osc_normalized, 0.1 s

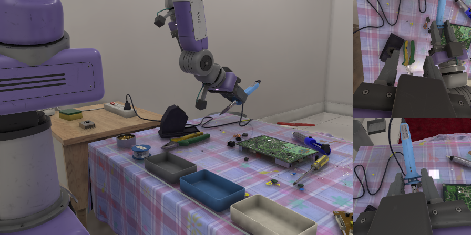R 626 -68 134, 82 13 -55, 17 -99 2, 35. L 546 43 263, 25 -17 -95, -8 -99 15, 50. Camera -79 -738 317, 56 79 -25, 81 -58 -4

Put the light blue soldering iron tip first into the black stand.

[-0.099, 0.037, 0.060, 0.009, -0.086, -0.047, 0.49, 0.062, -0.088, -0.018, -0.027, -0.044, -0.020, -0.05]
